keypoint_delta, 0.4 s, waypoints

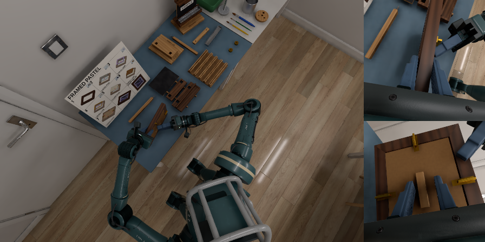R -119 1029 213, -96 -1 -27, 0 -100 3, 34. L -166 948 185, 26 80 54, 90 1 -44, 23. Base. Camera 1154, 0 97 24, 100 0 0

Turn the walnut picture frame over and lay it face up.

R560497529 L500500498480497512521497492 B500500500
